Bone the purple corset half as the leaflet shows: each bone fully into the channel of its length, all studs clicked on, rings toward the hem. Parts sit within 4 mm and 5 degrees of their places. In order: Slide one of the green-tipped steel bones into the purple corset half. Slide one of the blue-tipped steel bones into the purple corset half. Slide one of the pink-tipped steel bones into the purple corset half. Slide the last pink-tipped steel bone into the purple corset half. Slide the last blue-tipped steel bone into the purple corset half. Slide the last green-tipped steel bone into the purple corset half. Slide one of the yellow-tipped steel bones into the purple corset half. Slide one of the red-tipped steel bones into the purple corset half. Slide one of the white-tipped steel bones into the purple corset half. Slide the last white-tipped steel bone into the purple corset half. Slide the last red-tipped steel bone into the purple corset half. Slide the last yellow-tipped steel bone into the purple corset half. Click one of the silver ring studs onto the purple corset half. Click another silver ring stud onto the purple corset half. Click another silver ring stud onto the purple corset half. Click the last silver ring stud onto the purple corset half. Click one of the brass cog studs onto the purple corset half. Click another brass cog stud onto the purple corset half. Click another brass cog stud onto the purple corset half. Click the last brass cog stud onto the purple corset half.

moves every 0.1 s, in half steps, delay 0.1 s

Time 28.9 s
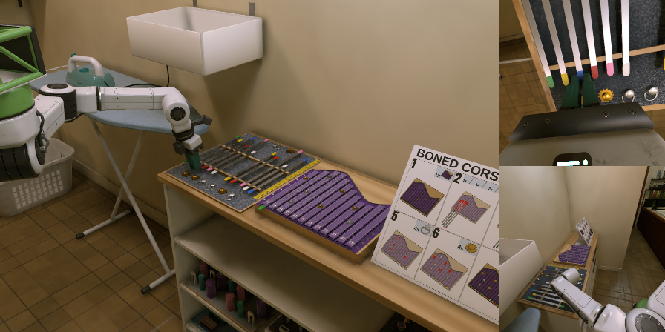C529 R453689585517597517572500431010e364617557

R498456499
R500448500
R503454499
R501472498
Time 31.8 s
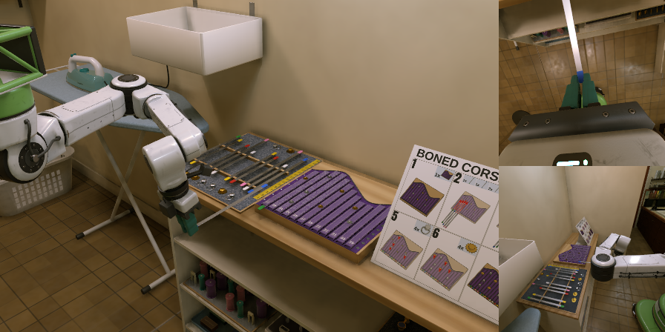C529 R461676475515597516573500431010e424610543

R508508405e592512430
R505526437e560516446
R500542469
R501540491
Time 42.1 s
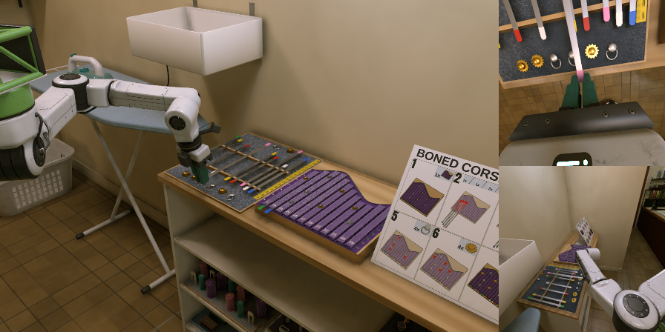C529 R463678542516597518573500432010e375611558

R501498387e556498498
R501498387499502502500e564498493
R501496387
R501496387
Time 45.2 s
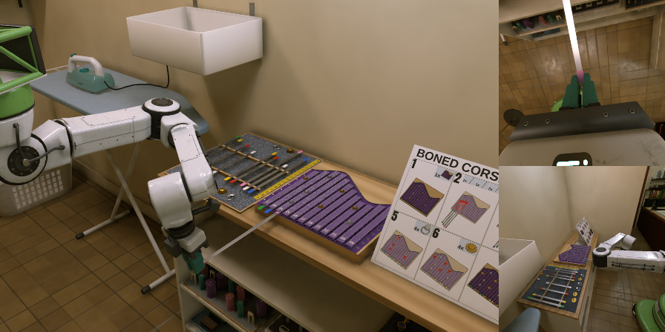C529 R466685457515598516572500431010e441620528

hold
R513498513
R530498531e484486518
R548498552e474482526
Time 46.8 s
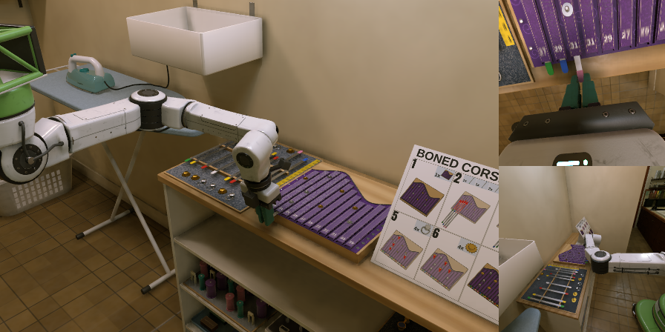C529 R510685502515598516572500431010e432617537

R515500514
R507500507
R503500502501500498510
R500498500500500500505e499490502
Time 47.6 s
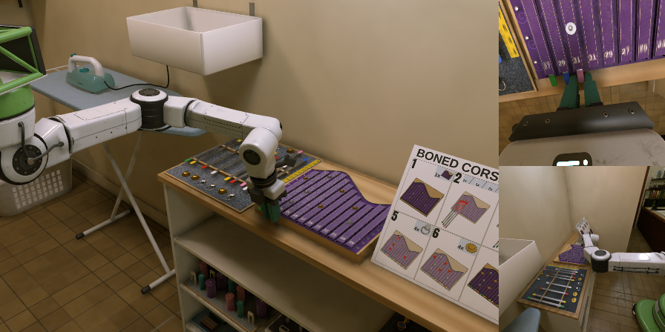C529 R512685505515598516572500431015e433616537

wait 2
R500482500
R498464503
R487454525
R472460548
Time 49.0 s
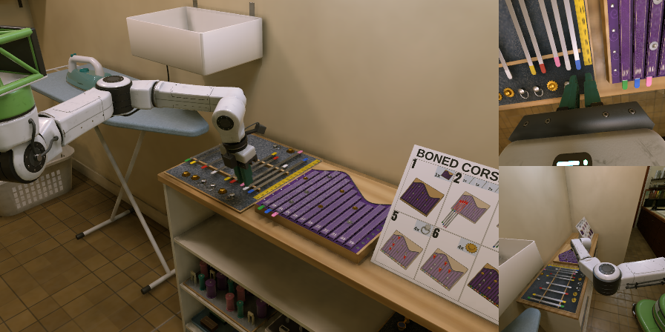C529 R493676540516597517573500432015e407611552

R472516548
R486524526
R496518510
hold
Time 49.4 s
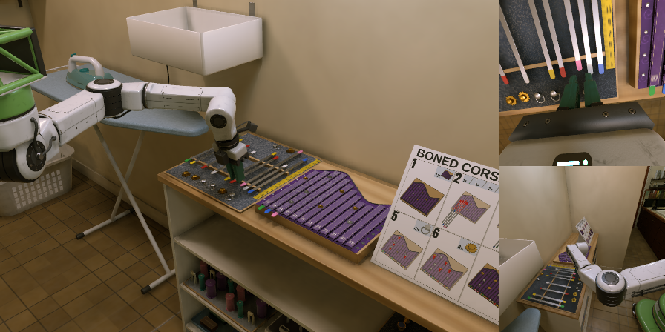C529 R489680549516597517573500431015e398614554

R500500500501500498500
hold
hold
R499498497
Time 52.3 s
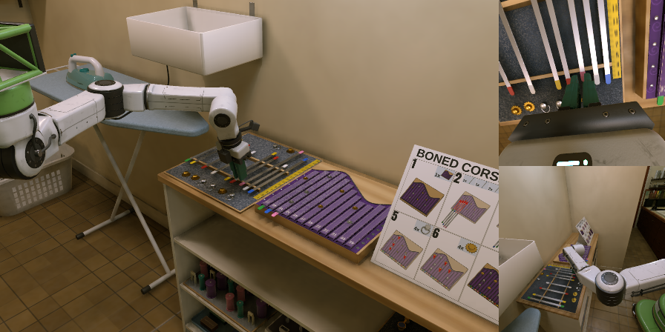C529 R490681553517597517572500430015e399614554

R489494484
hold
hold
hold
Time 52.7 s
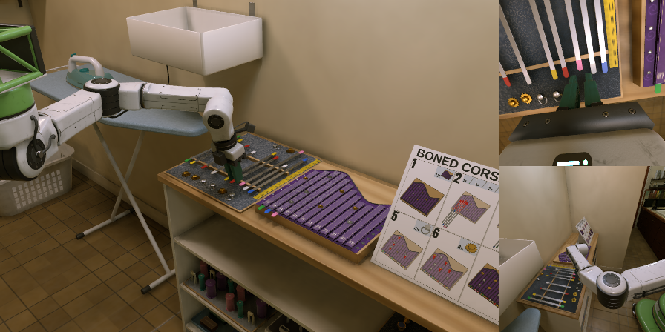C529 R487680550517597517571500429015e397614555

hold
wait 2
R508514510
R514530519
R514538516
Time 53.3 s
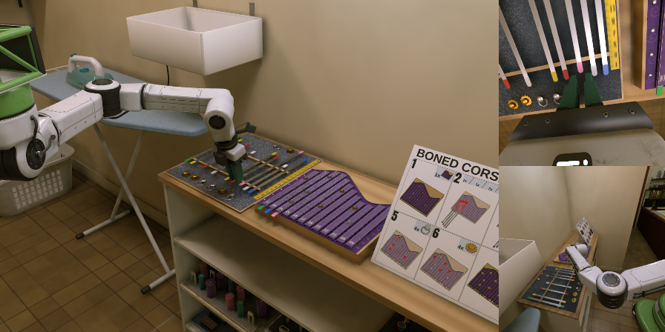C529 R488682551516597517571500429015e397614555

R507532507
R503524502
R501514503
R499506502
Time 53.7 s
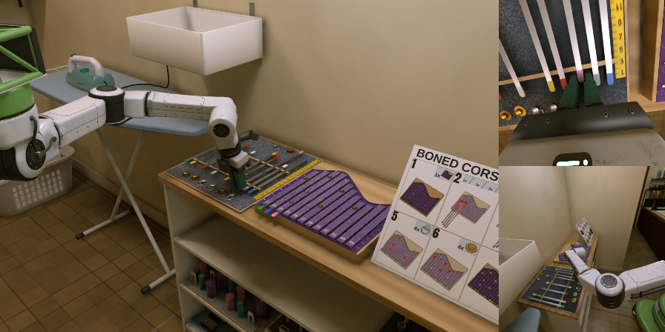C529 R490688553516597517571500429015e399619554

hold
hold
R500498500500500500485
hold
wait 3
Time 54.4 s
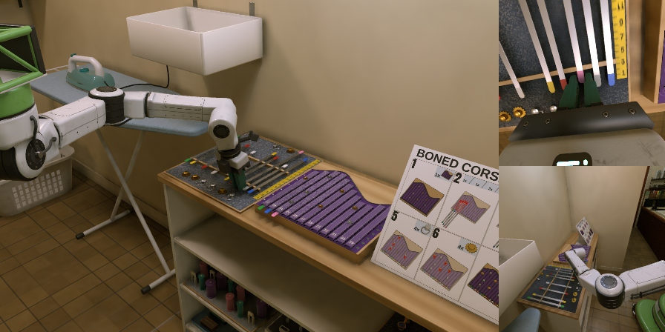C529 R490689553517597517571500429012e399619554

hold
hold
hold
R501478498
R501458498
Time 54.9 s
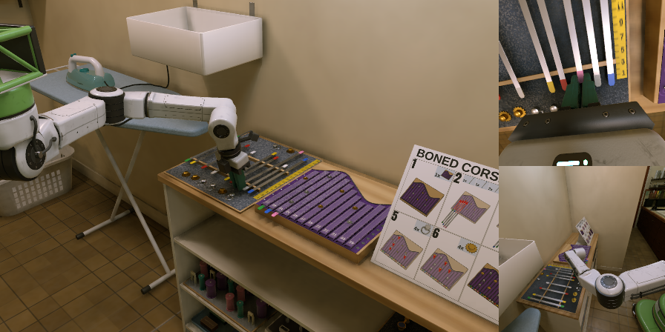C529 R490689553516597517571500429010e399619554

R500448500e498468503
R498454499e496470502
R498470499e496478502
hold
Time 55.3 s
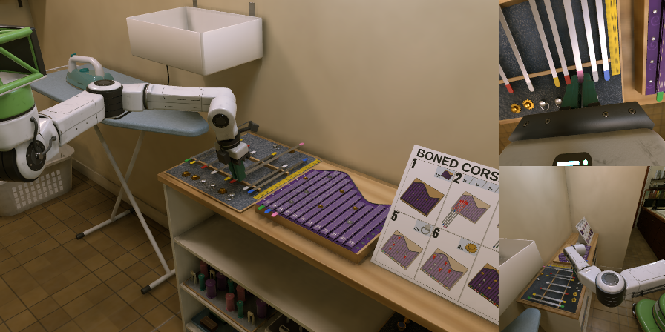C529 R490680553516597517571500429010e399614554

hold
hold
hold
hold
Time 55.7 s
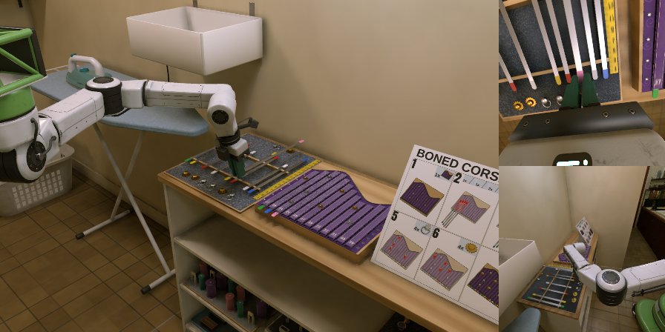C529 R490678553517597517571500429010e399613554

hold
R496498481
R490498456
R485498427
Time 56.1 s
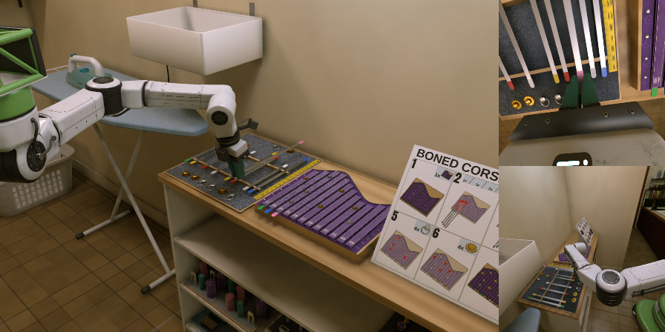C529 R489678548517597517571500430010e398613554

R482498408
R478496396
R476496395e519488496
R476496395
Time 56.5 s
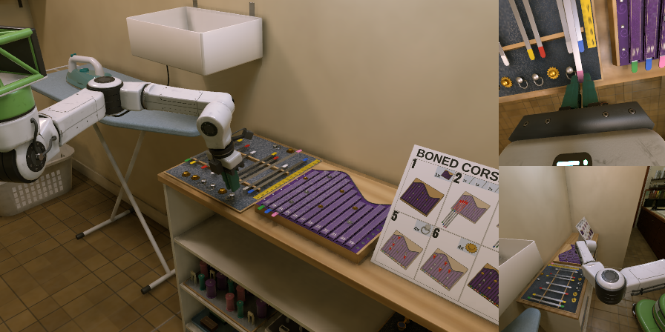C529 R484678528517597517571500430010e401612554

R477498393499498502500
R477498393
R477496393e548498483
R477496393e556494479
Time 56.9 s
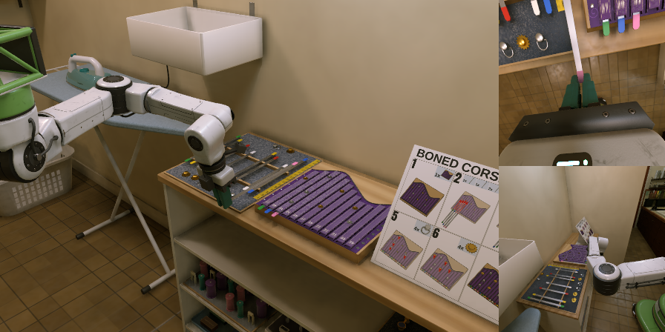C529 R480677506516597517572500430010e409611551

R478498393e561500475
R478498393499500502500e566504466
R477498393e571506459
R478496393e574504454
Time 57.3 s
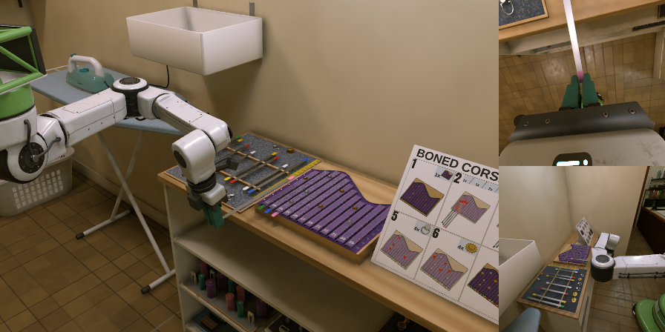C529 R475677483516597517572500430010e423611544

R476498395e575508448
R478496393497498501500e575508441
R478498396e575508429
R479502402
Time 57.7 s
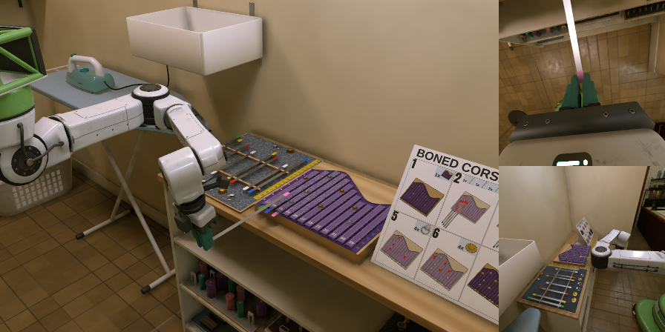C529 R470676461515598516573500431010e439613531

R481512414
R488528448
R495540478
R499538494
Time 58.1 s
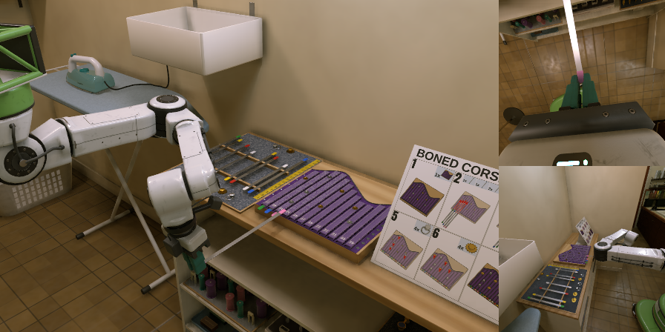C529 R467682449515598516572500431010e447617522

R499526497
R500512500
hold
hold
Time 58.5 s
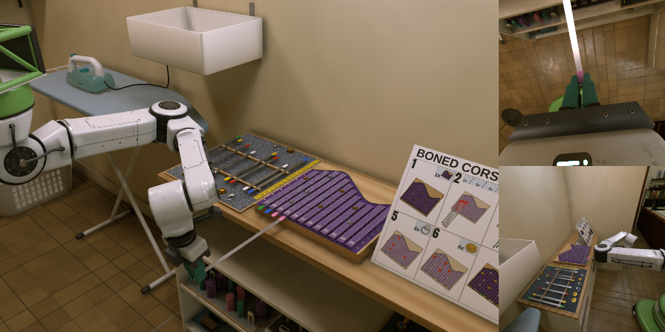C529 R467685449515598516572500431010e447620521

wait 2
R502500504
R506500506
R510498511
R515498514
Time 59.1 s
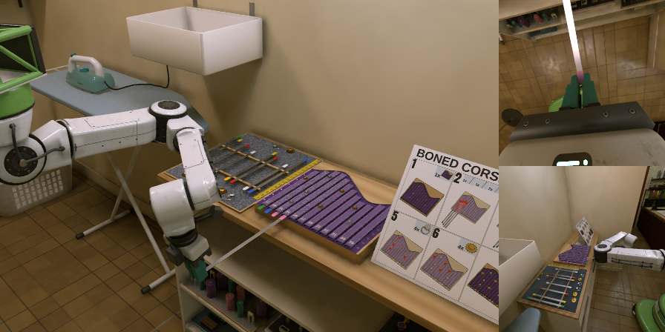C529 R468685450515598516572500431010e446619522

R515500517
R510500511
hold
hold
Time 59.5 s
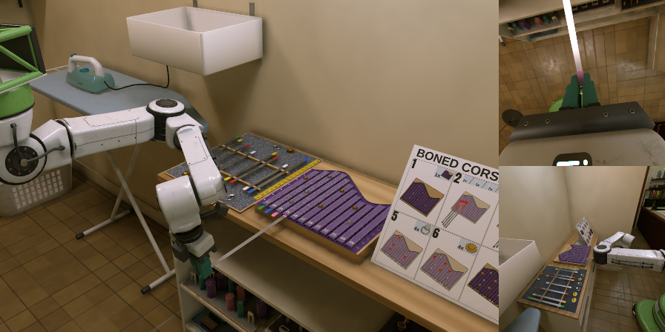C529 R471685453515598516572500431010e445619524

hold
R515500514
R530498531
R549498550e477484528
R562500563501500498500
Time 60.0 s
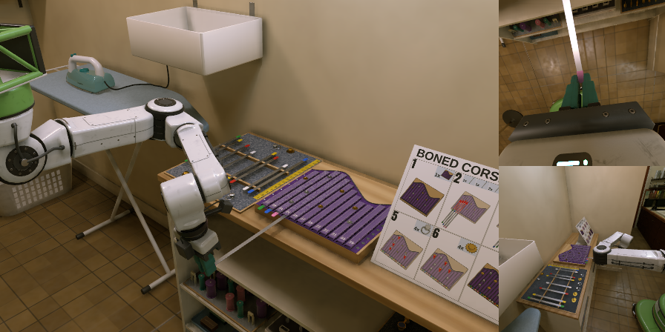C529 R475685457515598516572500431010e442618527

R571500575
R572498577
R574498578
R572498577e483492515
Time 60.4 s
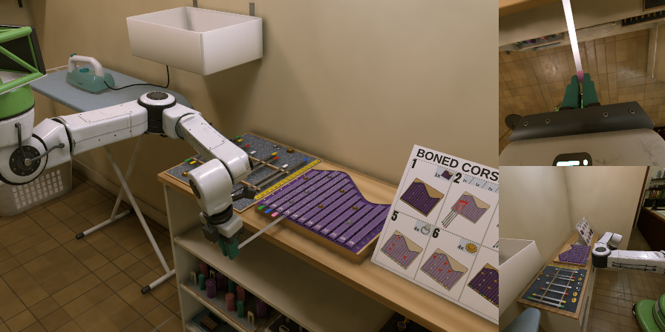C529 R488685470515598516572500431010e438617532

R572498577e489494510
R572500577e494498506
R572502577e499502502
R570498573e505500496
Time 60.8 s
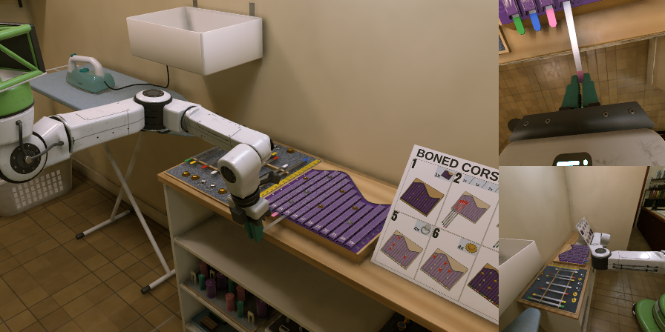C529 R503685486515598516572500431010e435616534

R556498557
R539498539
R524498525
R516498515
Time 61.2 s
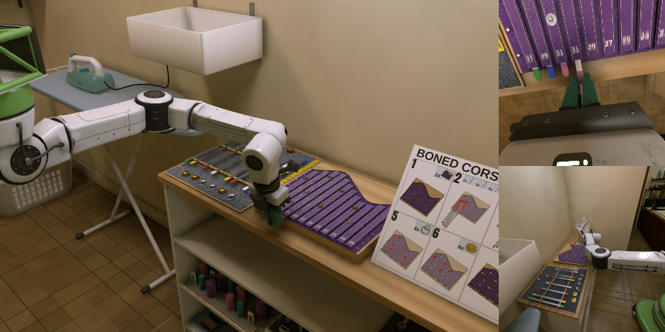C529 R515685499515598516572500431010e437616533

R507500507
R502500501500500500510
R500500500500500500505
hold
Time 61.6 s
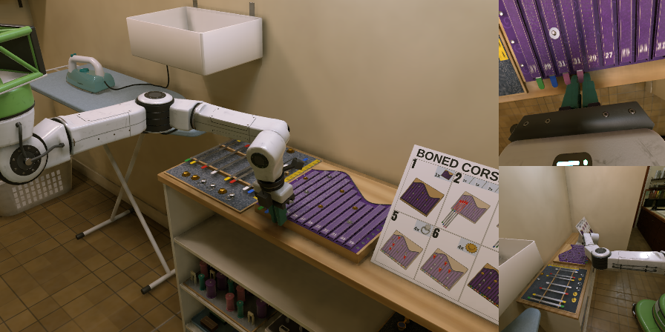C529 R517685501515598516572500431010e437617533

hold
hold
hold
hold
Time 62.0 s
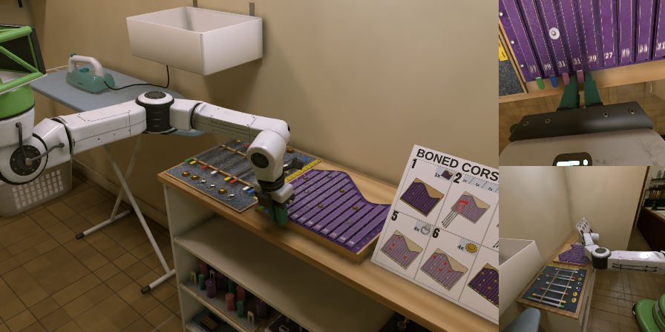C529 R517685501515598516572500431015e437617533

hold
R498478499
R495458504
R481452530
R465464559
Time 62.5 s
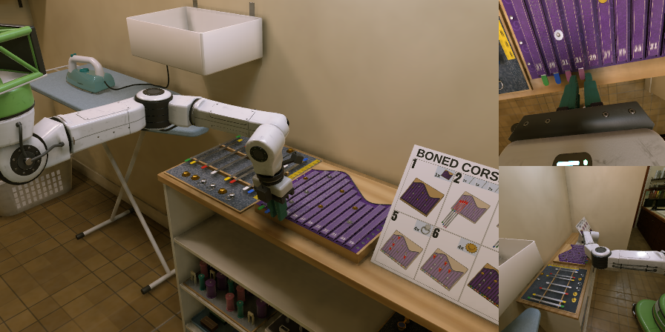C529 R516680502516597516572500431015e437615533

R452480579503500499500e437480550
R446492589e429484552
R443498594e423492551
R443500594e422500545
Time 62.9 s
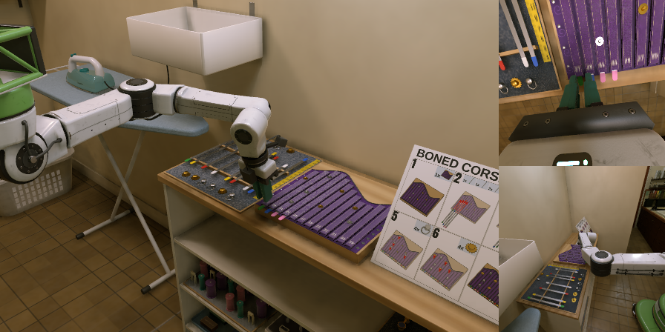C529 R505676521516597517572500431015e420611545

R444500588e423504539
R450506579e433502531
R466516554
R482524529
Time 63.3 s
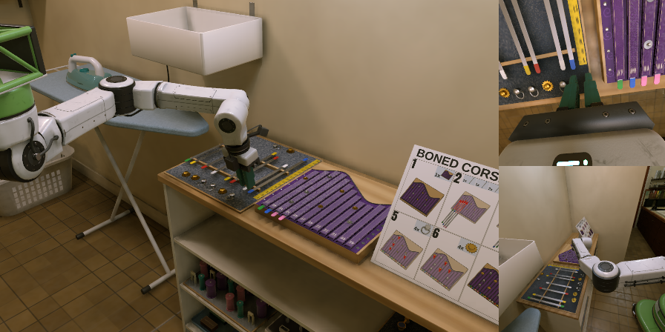C529 R495677537516597517572500431015e409611551

R494518510
R498508503
hold
hold
hold
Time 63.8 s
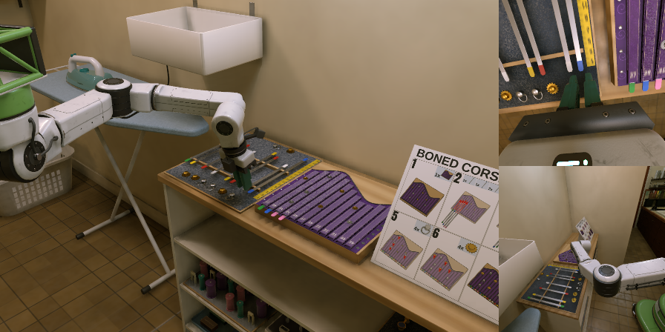C529 R494680539516597517572500431015e406613552

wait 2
R513504513501500498485
R530508528
R541512536
R545512538
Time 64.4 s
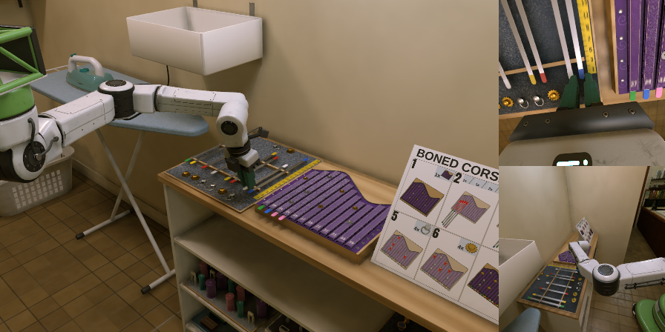C529 R498681543516597517572500431014e408614551

R543514537
R535514534
R522516521
R509516508
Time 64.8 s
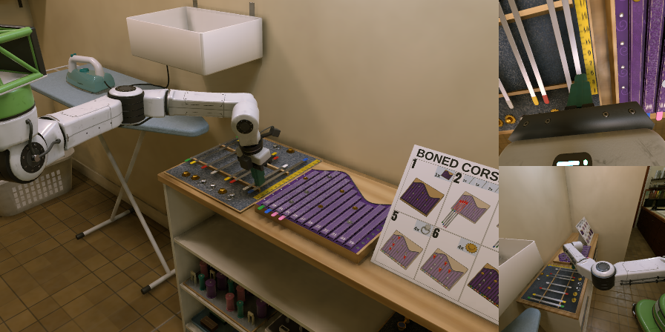C529 R506684550516597517572500431000e414617548

R503512499
hold
R504502498
R505502496
